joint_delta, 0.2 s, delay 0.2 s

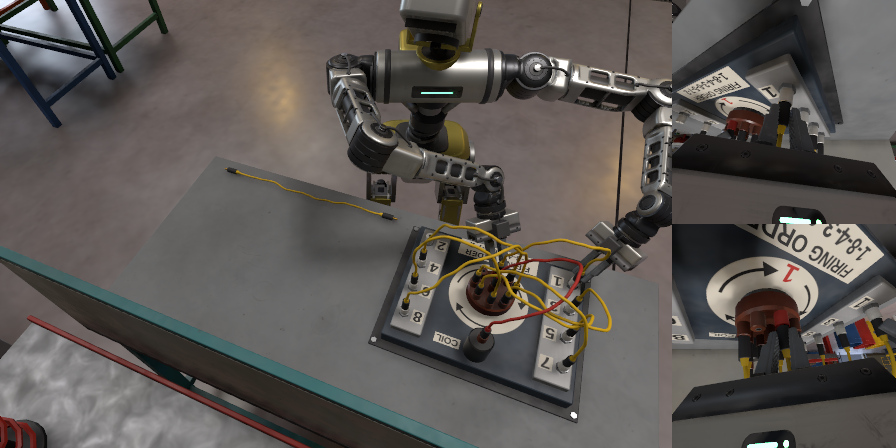R joints 99 -11 -115 95 52 -65 102, 428 157 129, 61 23 -76, -36 93 -1, 15. L joints 54 81 -67 99 110 -55 -52, 441 351 117, 29 -48 -83, 85 52 -1, 15. Torso joints 446. Base. Camera 985 -141 1033, -59 -9 -80, -7 100 -5

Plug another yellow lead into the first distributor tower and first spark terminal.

R498500500496503501496515 L499498500498498499500515 T501 B500500500
